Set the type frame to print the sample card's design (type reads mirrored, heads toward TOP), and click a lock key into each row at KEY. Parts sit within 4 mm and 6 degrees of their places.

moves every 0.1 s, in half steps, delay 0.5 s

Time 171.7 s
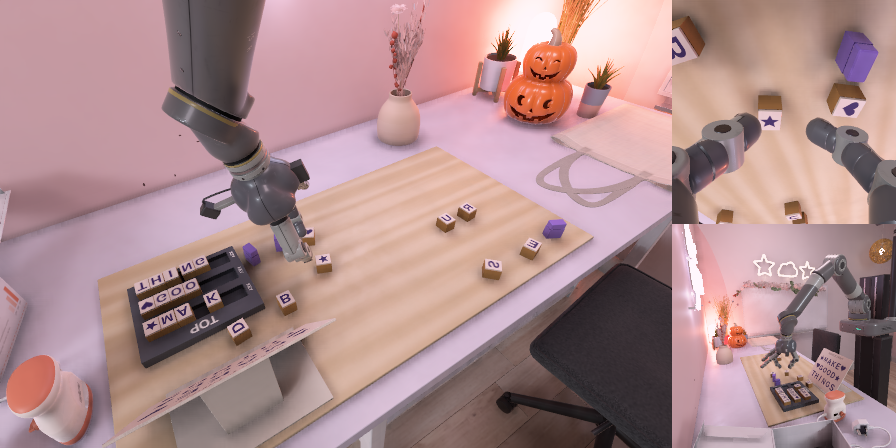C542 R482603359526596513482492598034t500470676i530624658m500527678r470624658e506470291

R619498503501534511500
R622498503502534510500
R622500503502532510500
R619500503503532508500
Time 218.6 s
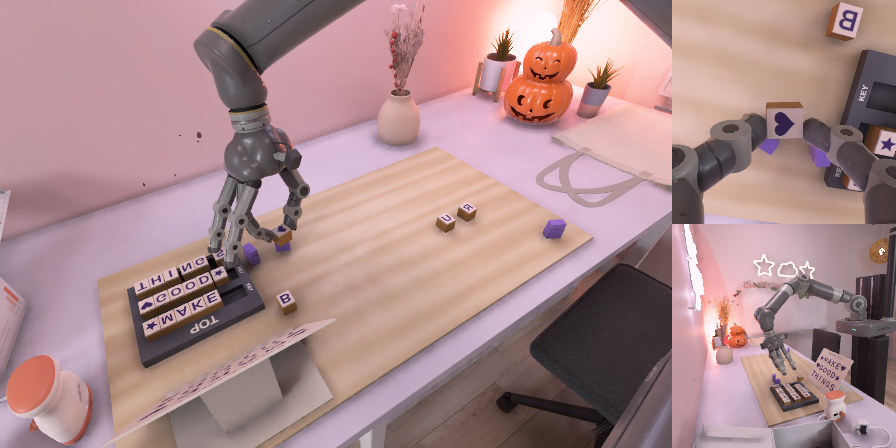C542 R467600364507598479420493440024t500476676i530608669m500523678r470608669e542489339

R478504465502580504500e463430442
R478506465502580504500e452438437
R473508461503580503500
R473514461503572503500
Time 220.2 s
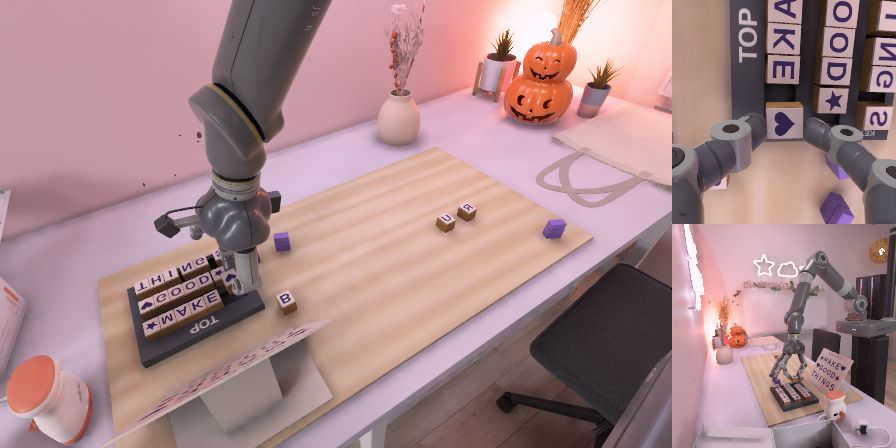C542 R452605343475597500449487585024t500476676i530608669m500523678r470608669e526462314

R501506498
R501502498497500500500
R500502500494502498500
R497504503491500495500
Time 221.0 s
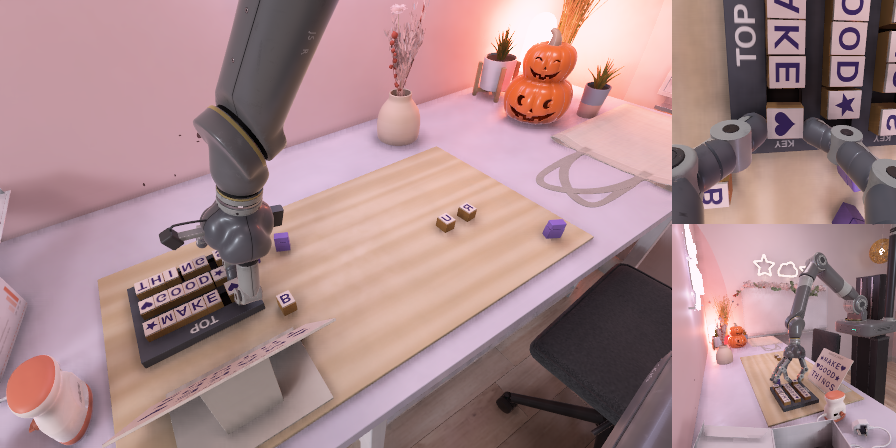C542 R452611342475597500453487587024t500476676i530608669m500523678r470608669e523465315

hold
hold
Rt500504499i500499501m500494499
Rt500502499m500497499
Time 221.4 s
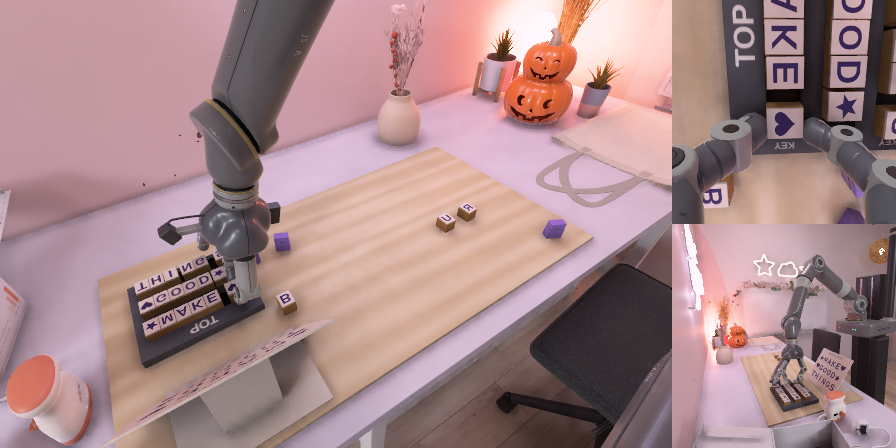C542 R452611343479598495453495588024t500476676i530608669m500523678r470608669e523468318

Rt500499500i500500499m500500499
Rt500498500i500500499m500502500
Rt500497500m500503500
Rt500496500i500501500m500503500
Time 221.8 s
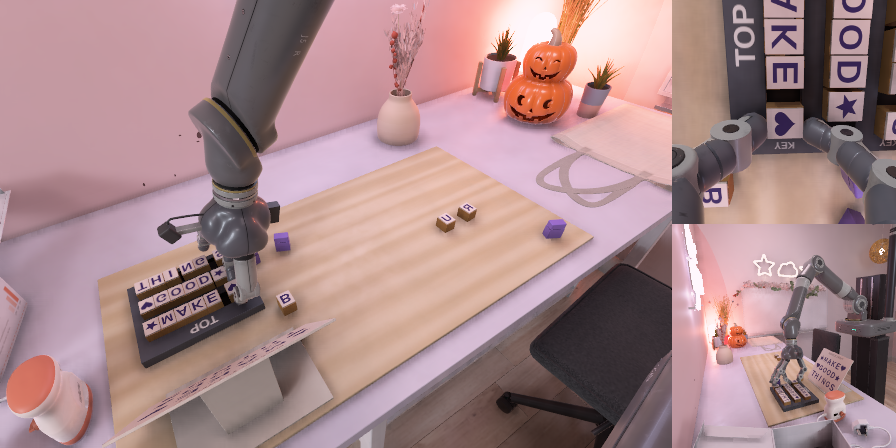C542 R452611343479598494453495588024t500476676i530608669m500523678r470608669e523468318

hold
Rm500501500
hold
R513484503500504500500t500499500
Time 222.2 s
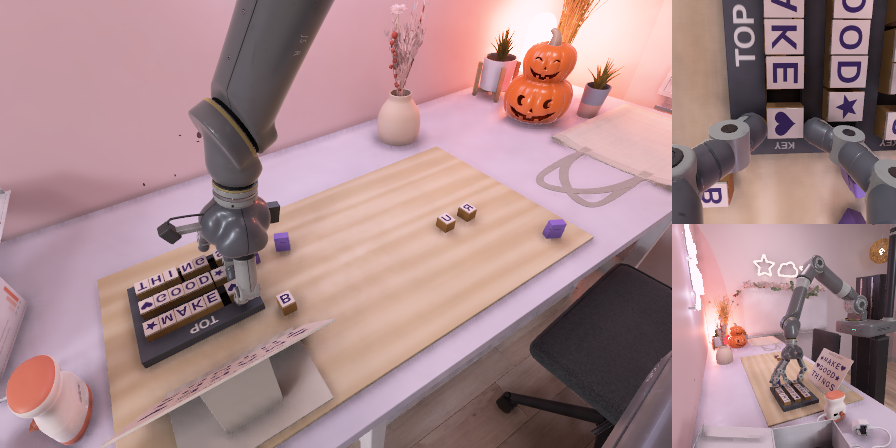C542 R452611343479598494453495588027t500475676i530607669m500525678r470608669e523468318

R532460506500508500500
R563454513501518498500i500507496r500507496
R595468519501528496500i500511492r500511492
R611484522501536496500i500511491r500511491
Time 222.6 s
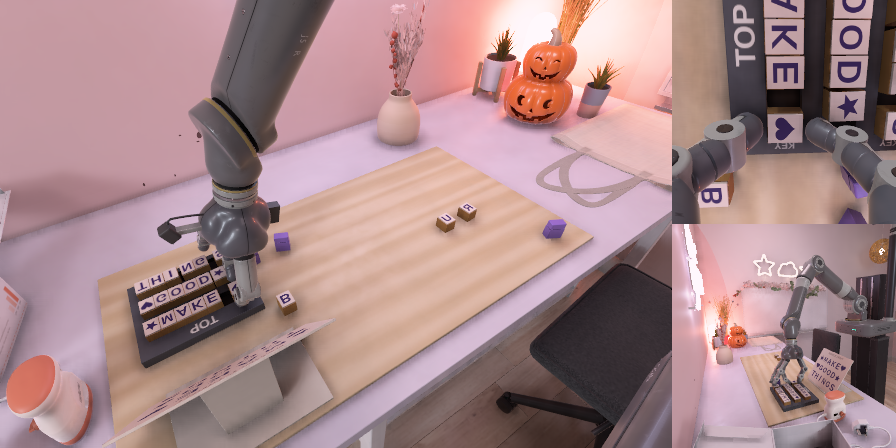C542 R452611343479598494453495588032t500471676i530608669m500527678r470608669e523468318

R615494523501540496500i500509493r500505496
R615498521500542494500i500506495r500504496
R613500522500544494500i500503497r500505496
R612500524500546494500r500506494
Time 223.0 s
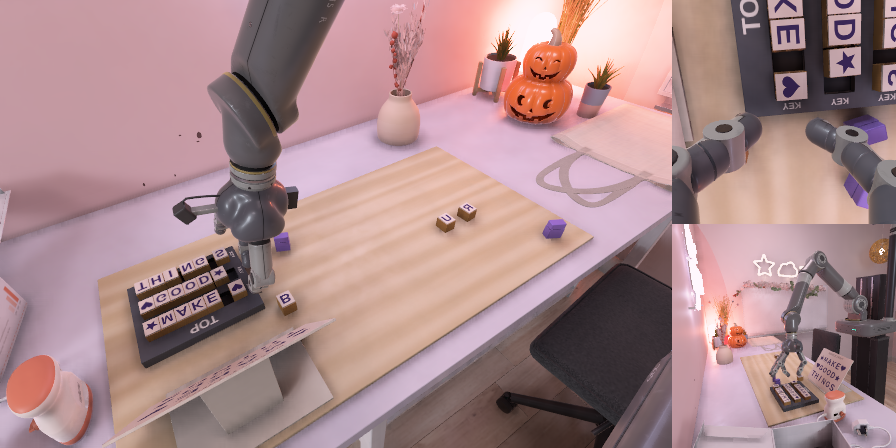C542 R462604345480598497462495592033t500471676i530613667m500527678r470613667e528462315

R613500522500550494500i500501499
R613500522498552493500i500501499
R613500522498552493500r500503497
R613500522498552493500r500503497
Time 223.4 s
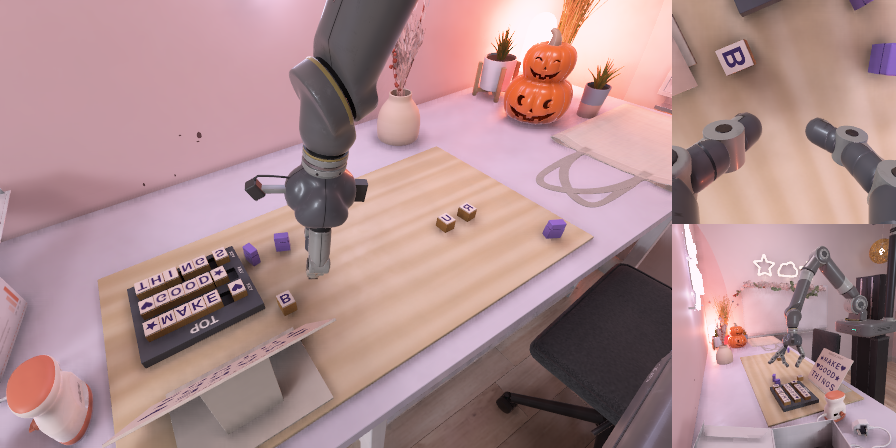C542 R487603350483598503492495600033t500471676i530623658m500527678r470619662e538453310

R612500524498552493500r500503497
R612500524497552495500r500503497
R612500524497552495500r500506494
R612500524497550495500e525504511
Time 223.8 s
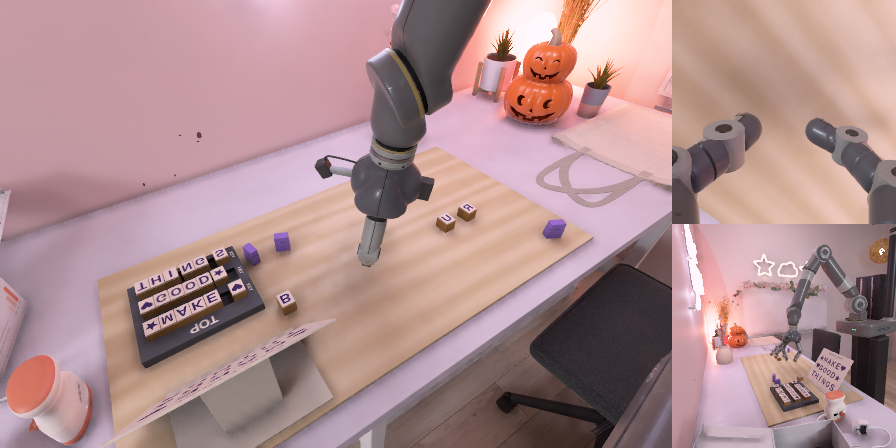C542 R512603356488599508530496595033t500471676i530624657m500527678r470619662e544449307

R612500524494550495500
R614500525495548496500
R612500526495546496500
R612500524495544496500
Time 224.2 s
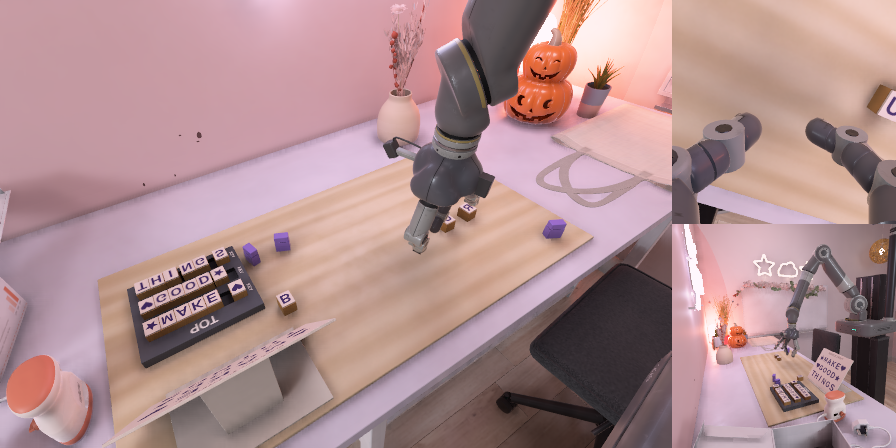C542 R537603361496599509565496576033t500471676i530624657m500527678r470617663e549448307

R614500525497542497500
R612500524497538497500
R609500521496532499500
R588502518497524500500
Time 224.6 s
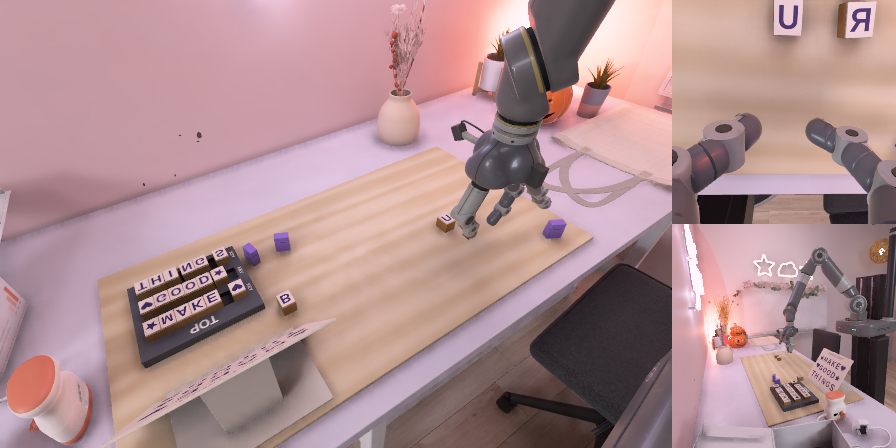C542 R562603367501600506589496546033t500471676i530624657m500527678r470619662e555449310

R568502514498516499500
R536502507500508497500
R513500503
hold
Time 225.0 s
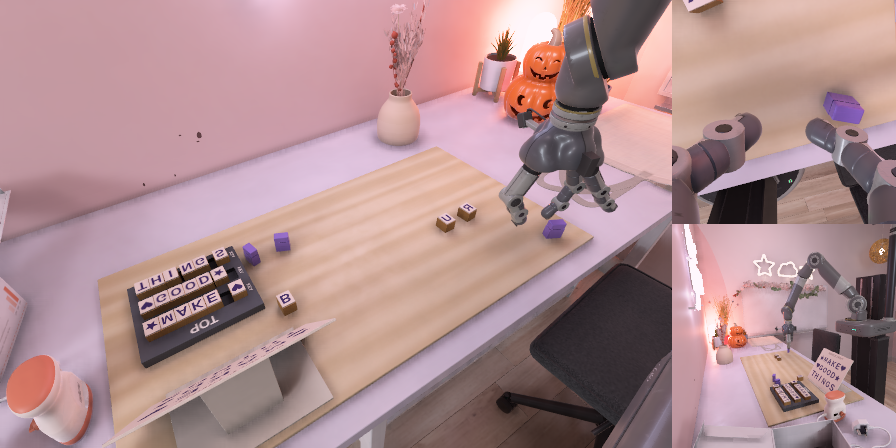C542 R587603372504600502598496517033t500471676i530624657m500527678r470619662e562453316

hold
R498514499500502500500
R496528499500504500500
R497534500
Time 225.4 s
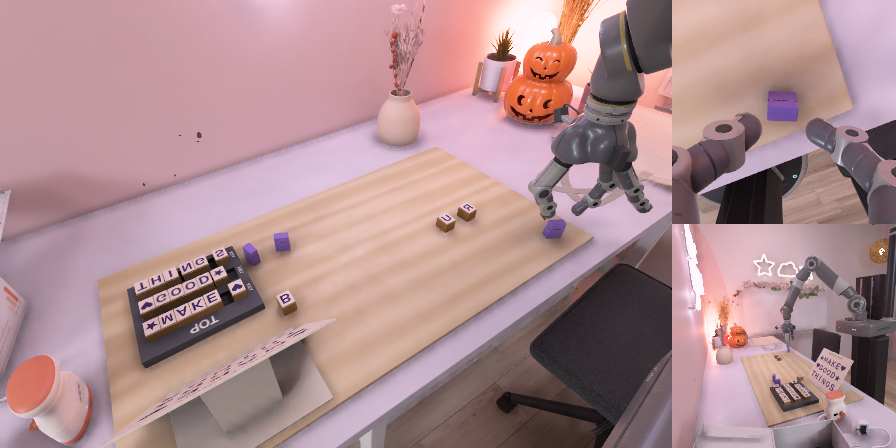C542 R599603375504600500600496507033t500471676i530624657m500527678r470619662e568457320

R500528500
R501520498
R500512500
hold
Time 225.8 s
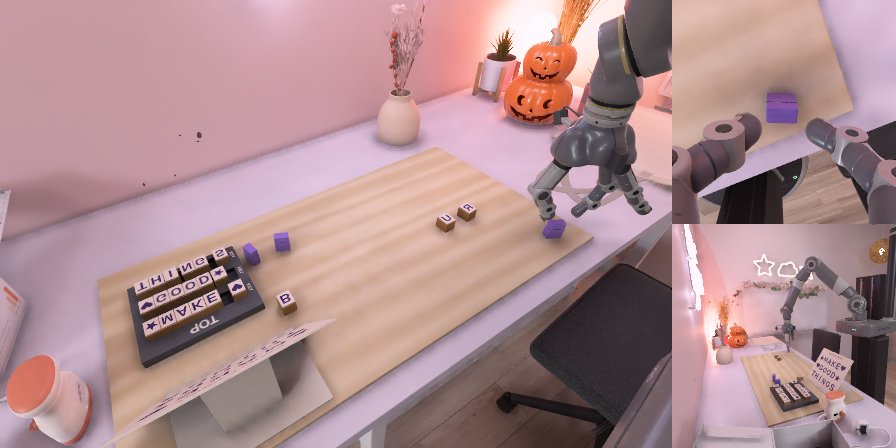C542 R599605375504600500600496506033t500471676i530624657m500527678r470619662e568457321

hold
Rt500505500m500495500
Rt500506500m500494500
Rt500506500m500494500
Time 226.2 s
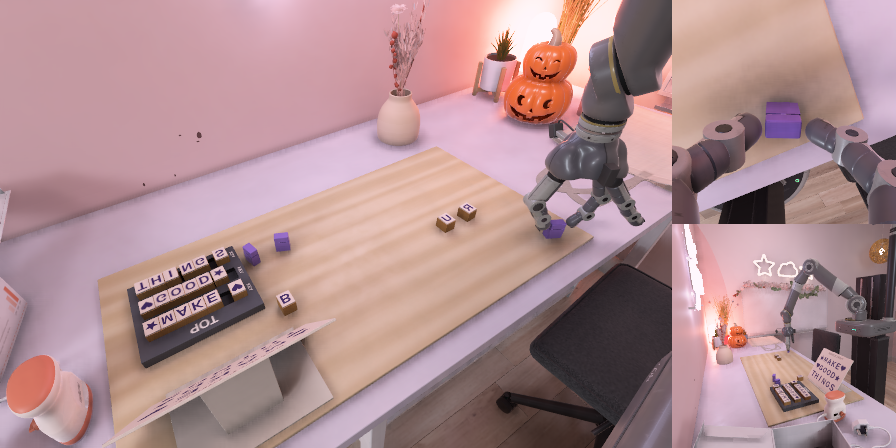C542 R599611375504600500600496505033t500471676i530624657m500527678r470619662e569461324

Rt500501499m500498499
Rt500503499i500498502m500494498r500504496
Ri500496504r500501499
Rt500505498i500494505m500494498r500499501
Ri500492506r500499501
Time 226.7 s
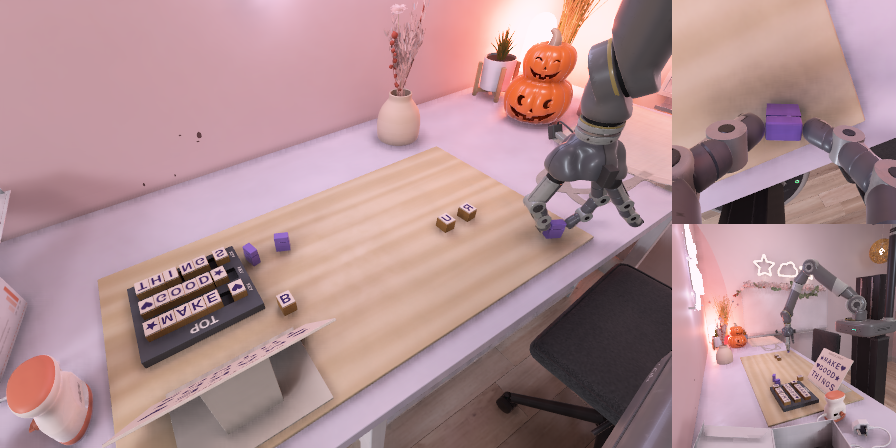C542 R599611375504600500600496505027t500474676i530624657m500524678r470619662e569461324

Rt500504499i500492506
Ri500494505r500499501
Ri500494504
R498494499i500494504
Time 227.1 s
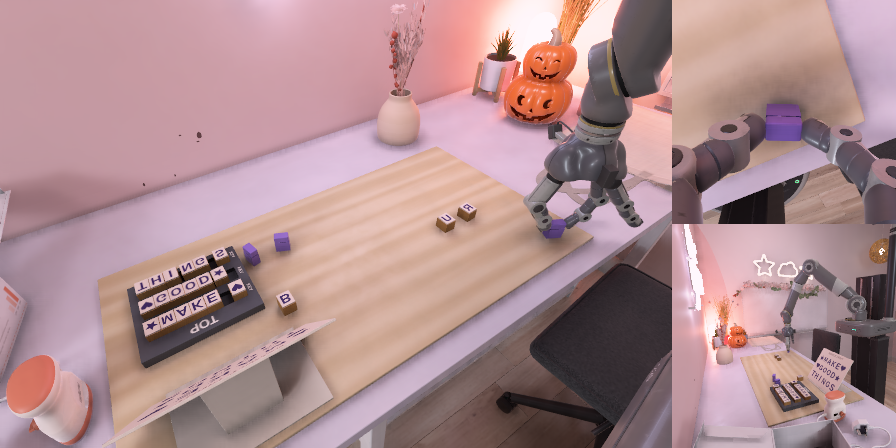C542 R599611375504600500600496505025t500475676i530623658m500523678r470618663e569461324

R498470499
R493444499500498500500e493466465
R461434493500490500500e479456455
R428442485498480499500e463454451
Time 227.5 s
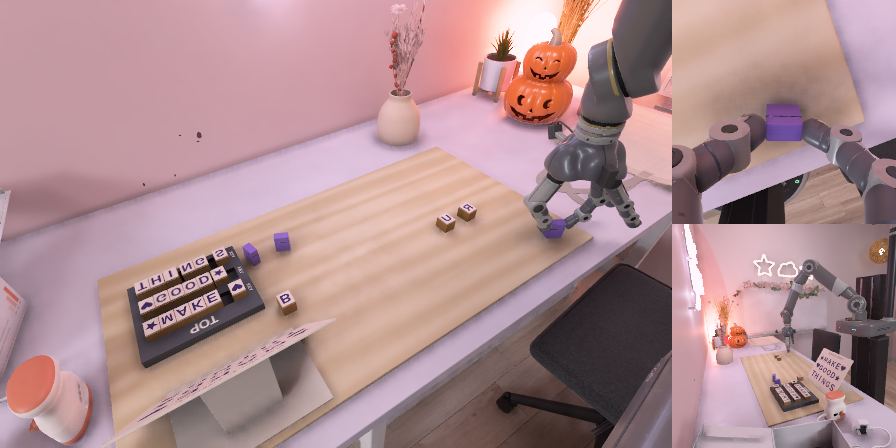C542 R599611375504600500600496505024t500475676i530614665m500523678r470616664e569461324

R402464481498470499500e455464458
R394484479498464499500e454476468
R391496479500458497500e457482473
R391500479500456497500e460486476
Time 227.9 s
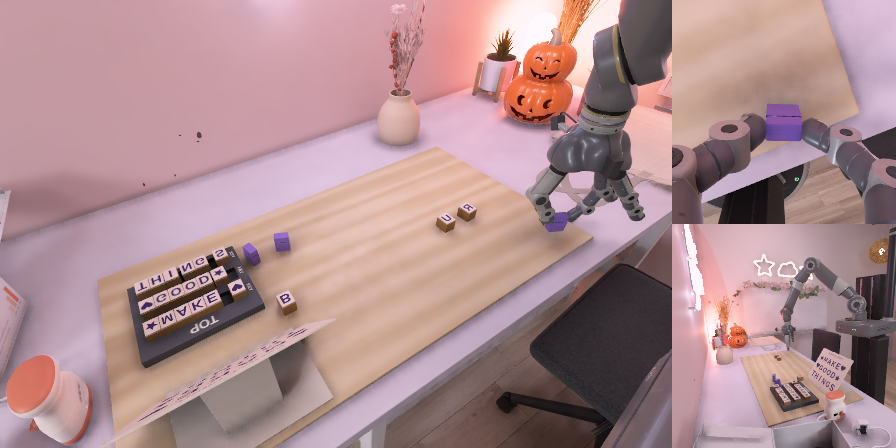C542 R598605375504600501600496506024t500475676i530608669m500522678r470615665e568457320

R392500478500456500500e462488477
R392500478500452500500e463490478
R392500478500450500500e466492481
R391500479500450500500e468494482
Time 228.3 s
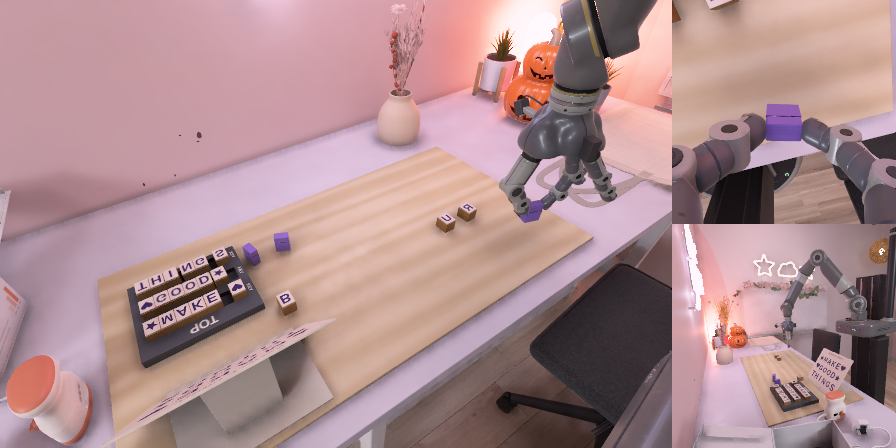C542 R579596371505600502596495527024t500475676i530608669m500522678r470615665e559449311

R391500479501448498500e466496484
R394500479501448498500
R392500478502448501500
R392500478502448501500
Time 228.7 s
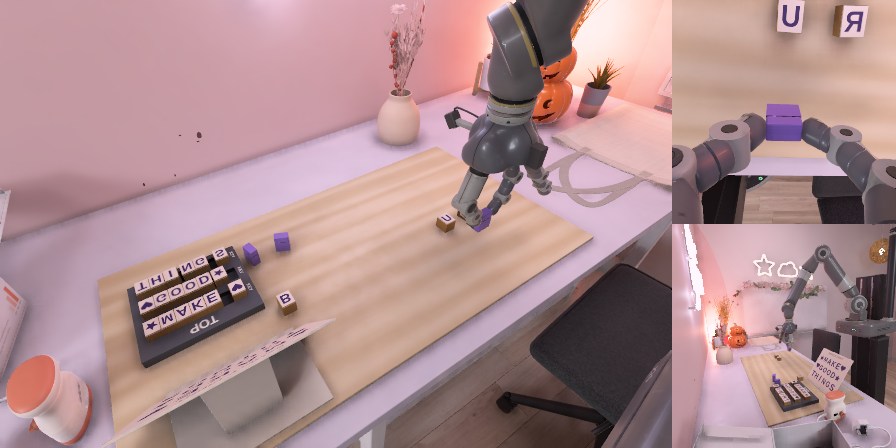C542 R555596366506600504581493558024t500475676i530608669m500522678r470615665e550447306

R394500479503448500500
R394500479503448500500
R393500476502450501500
R394500479502452501500
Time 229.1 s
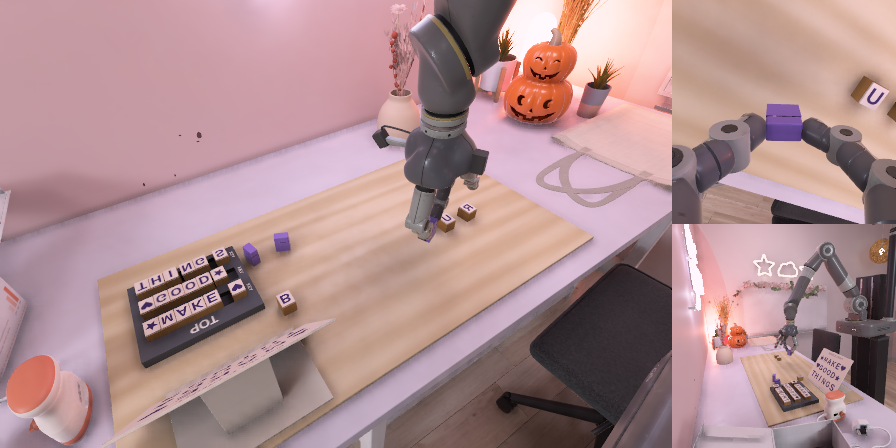C542 R531596361505600507552491585024t500475676i530608669m500522678r470615665e542446302

R394500479502452501500
R394500479502454501500
R392500478502458501500
R392502478502460501500
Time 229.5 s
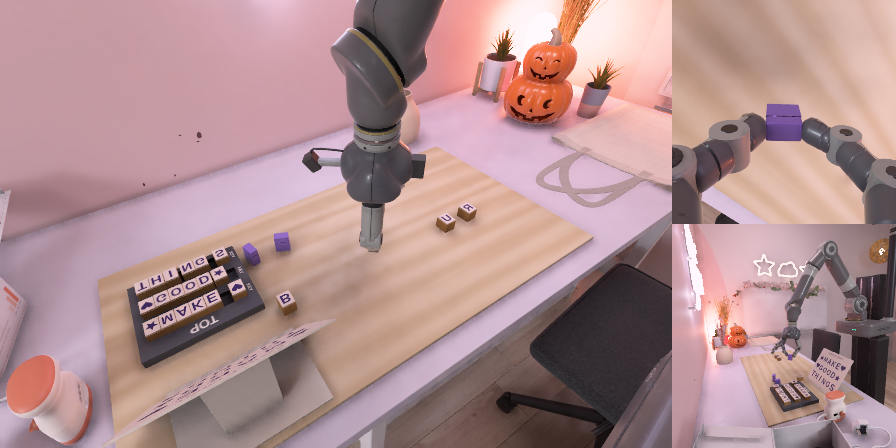C542 R507596355502599510514490598024t500475676i530608669m500522678r470615665e535447299

R397508481502464501500
R407514482502470501500
R432522486502480501500
R460526491500490503500
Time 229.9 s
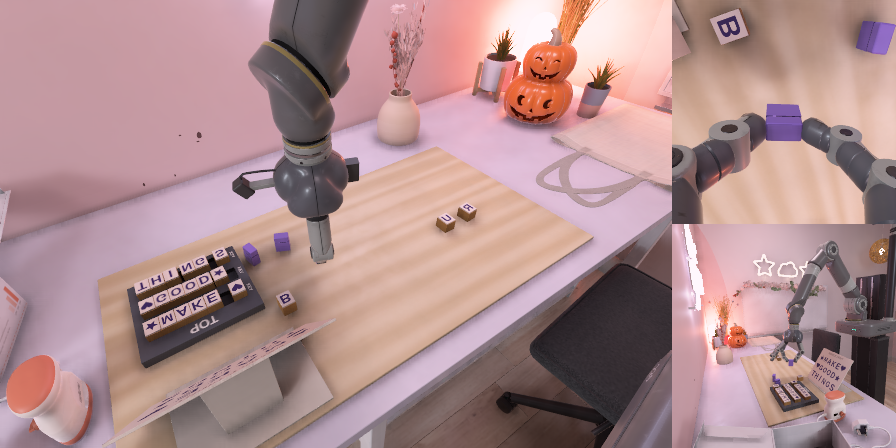C542 R484596350498599511478488597024t500475676i530608669m500522678r470615665e528450299

R484518497500496503500
hold
R500498500
hold
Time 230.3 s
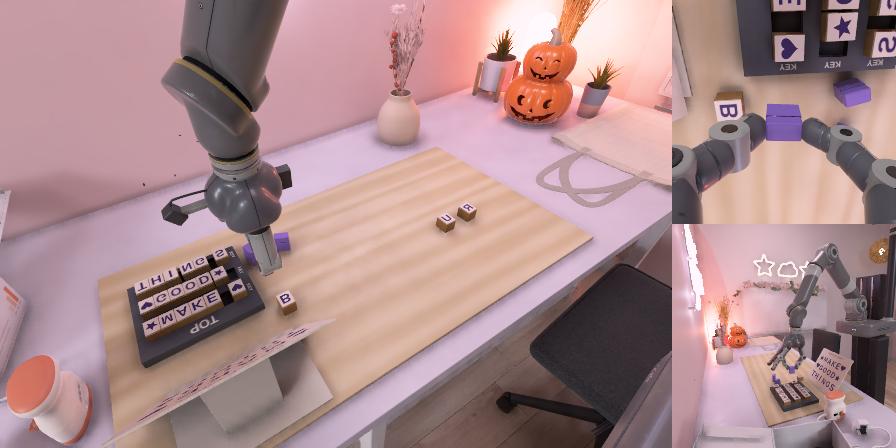C542 R464598346495599511454488588024t500475676i530608669m500522678r470615665e518455300

hold
R505500504
R505502507500500503500
R503510505
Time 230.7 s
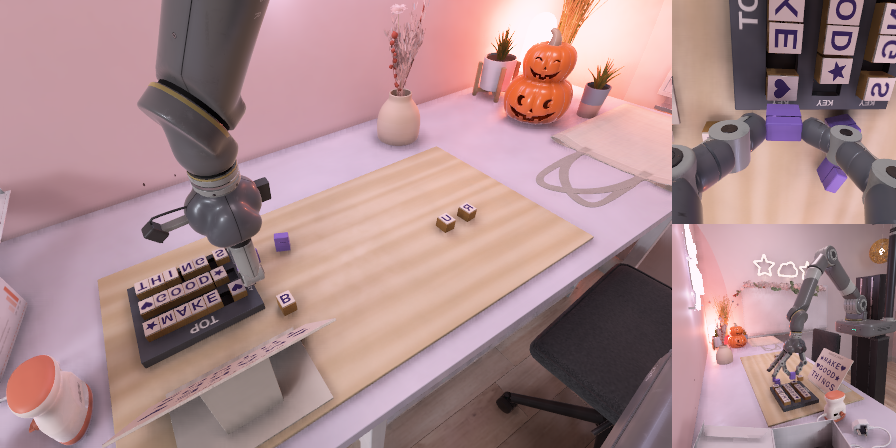C542 R456602344493599511448487584024t500475676i530608669m500522678r470615665e515459301

R502518501
R500520500
R498516499
R491508495e496508505
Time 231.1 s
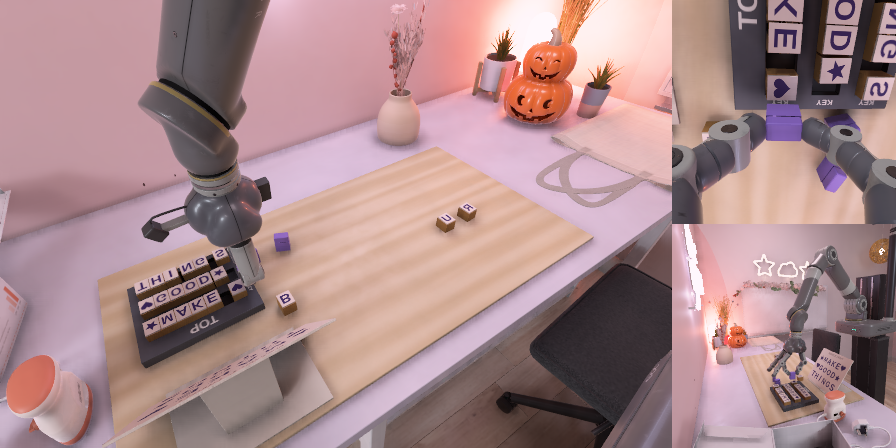C542 R456602345493599511448487585024t500475676i530608669m500522678r470615665e515459302

R482502490
R479500487
R481500486
R488502492
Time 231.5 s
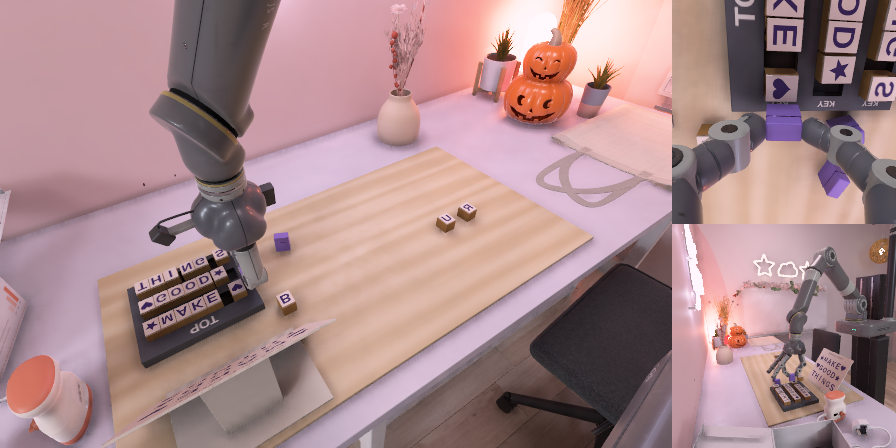C542 R456605345492599511448487585024t500475676i530608669m500522678r470615665e514460303

R498504499
R503506500
hold
R501502498498500499500
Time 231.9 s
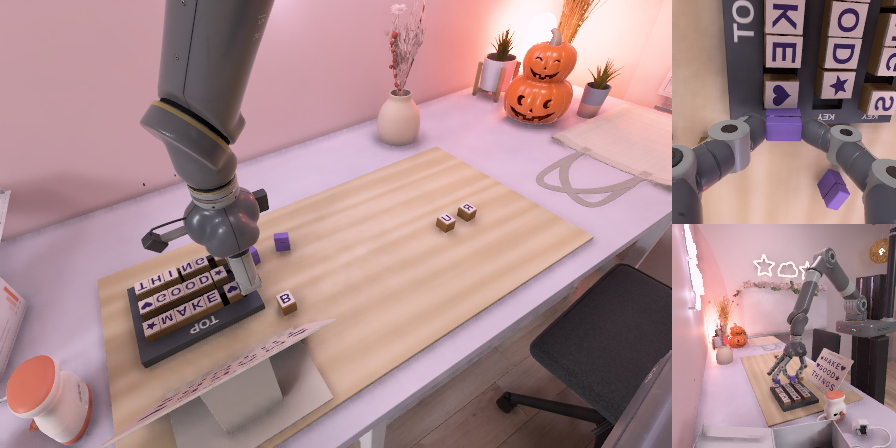C542 R453606343492599511448486585024t500475676i530608669m500522678r470615665e513462303

R500504500494500498500
R499506504491500495500
R496506507490500494500
R496506505491500495500
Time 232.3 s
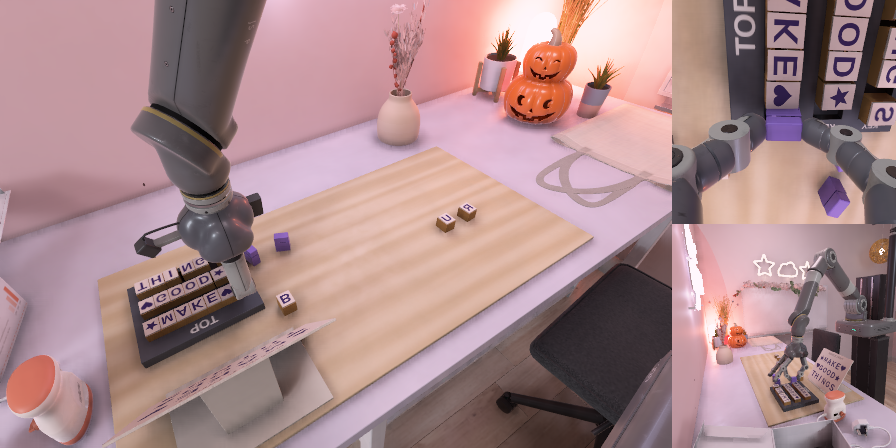C542 R452607342492599511448486585024t500475676i530608669m500522678r470615665e512462303

R499506502
hold
hold
hold
